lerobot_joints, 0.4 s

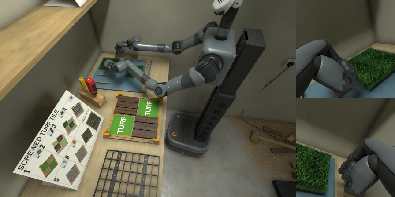R joints 45 13 -17 57 10 -34 33, 827 -152 937, 42 23 -88, 91 -6 41, 0, tips 23 43 81, 23 47 124, 6 44 75, -13 40 67. L joints 43 13 -25 63 24 -32 28, 795 47 934, 34 -42 -84, -91 8 -41, 0, tips 35 -44 85, 22 -35 118, 6 -44 75, -13 -40 67. Torso joints 673. Base. Camera 181 886 1726, 20 -60 -77, -95 -32 0
{"right_j1.pos": 44.5, "right_j2.pos": 13.1, "right_j3.pos": -16.8, "right_j4.pos": 57.4, "right_j5.pos": 9.6, "right_j6.pos": -34.3, "right_j7.pos": 32.8, "right_grip.pos": 0, "right_thumb_x.pos": 23.5, "right_thumb_y.pos": 43.5, "right_thumb_z.pos": 80.6, "right_index_x.pos": 23.5, "right_index_y.pos": 47.1, "right_index_z.pos": 123.7, "right_middle_x.pos": 5.6, "right_middle_y.pos": 43.6, "right_middle_z.pos": 75.1, "right_ring_x.pos": -13.1, "right_ring_y.pos": 40.3, "right_ring_z.pos": 67.1, "left_j1.pos": 43.2, "left_j2.pos": 12.6, "left_j3.pos": -24.7, "left_j4.pos": 63.4, "left_j5.pos": 24.5, "left_j6.pos": -32.1, "left_j7.pos": 28.5, "left_grip.pos": 0, "left_thumb_x.pos": 35.4, "left_thumb_y.pos": -43.8, "left_thumb_z.pos": 84.5, "left_index_x.pos": 22.5, "left_index_y.pos": -34.7, "left_index_z.pos": 118.1, "left_middle_x.pos": 5.6, "left_middle_y.pos": -43.9, "left_middle_z.pos": 75.2, "left_ring_x.pos": -13.1, "left_ring_y.pos": -39.9, "left_ring_z.pos": 67.1, "t1.pos": 672.7, "forward.pos": 0.0, "left.pos": 0.0, "turn_left.pos": 0.0}

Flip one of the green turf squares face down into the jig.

{"right_j1.pos": 44.6, "right_j2.pos": 13.0, "right_j3.pos": -17.4, "right_j4.pos": 55.6, "right_j5.pos": 8.6, "right_j6.pos": -32.2, "right_j7.pos": 34.0, "right_grip.pos": 0, "right_thumb_x.pos": 23.5, "right_thumb_y.pos": 44.4, "right_thumb_z.pos": 80.7, "right_index_x.pos": 23.4, "right_index_y.pos": 47.6, "right_index_z.pos": 123.5, "right_middle_x.pos": 5.6, "right_middle_y.pos": 43.5, "right_middle_z.pos": 75.0, "right_ring_x.pos": -12.9, "right_ring_y.pos": 39.6, "right_ring_z.pos": 67.2, "left_j1.pos": 43.7, "left_j2.pos": 13.2, "left_j3.pos": -27.0, "left_j4.pos": 61.2, "left_j5.pos": 24.7, "left_j6.pos": -29.3, "left_j7.pos": 30.4, "left_grip.pos": 0, "left_thumb_x.pos": 30.3, "left_thumb_y.pos": -38.8, "left_thumb_z.pos": 79.6, "left_index_x.pos": 23.5, "left_index_y.pos": -49.7, "left_index_z.pos": 124.1, "left_middle_x.pos": 5.6, "left_middle_y.pos": -43.9, "left_middle_z.pos": 75.1, "left_ring_x.pos": -13.3, "left_ring_y.pos": -39.7, "left_ring_z.pos": 66.9, "t1.pos": 672.9, "forward.pos": 0.0, "left.pos": 0.0, "turn_left.pos": 0.0}
